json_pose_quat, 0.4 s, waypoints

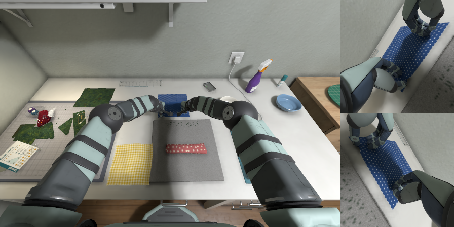R 669 -86 129, -2 -1 -100, 97 26 -2, 0, tips 13 43 97, 17 48 102, 4 49 102, -10 53 102. L 662 52 132, -3 0 -100, -99 16 2, 18, tips 13 -23 104, 18 -53 105, 4 -55 105, -11 -57 102. Base. Head 0 52. Camera 129 0 817, 61 0 -79, 0 -100 0
{"right": {"position": [0.669, -0.086, 0.129], "rotation": [0.005, -0.610, -0.792, 0.008], "gripper": 0.000, "thumb": [0.013, 0.043, 0.097], "index": [0.017, 0.048, 0.102], "middle": [0.004, 0.049, 0.102], "ring": [-0.010, 0.053, 0.102]}, "left": {"position": [0.662, 0.052, 0.132], "rotation": [0.010, 0.647, -0.763, -0.008], "gripper": 0.018, "thumb": [0.013, -0.023, 0.104], "index": [0.018, -0.053, 0.105], "middle": [0.004, -0.055, 0.105], "ring": [-0.011, -0.057, 0.102]}, "base": [0.000, 0.000, 0.000], "head": [0.001, 0.907]}

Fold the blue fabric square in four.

{"right": {"position": [0.669, -0.087, 0.125], "rotation": [0.008, -0.611, -0.792, 0.009], "gripper": 0.011, "thumb": [0.013, 0.026, 0.104], "index": [0.017, 0.054, 0.106], "middle": [0.004, 0.053, 0.106]}, "left": {"position": [0.661, 0.051, 0.128], "rotation": [0.012, 0.647, -0.763, -0.011], "gripper": 0.011, "thumb": [0.014, -0.031, 0.102], "index": [0.018, -0.051, 0.104], "middle": [0.004, -0.053, 0.104], "ring": [-0.011, -0.050, 0.102]}}
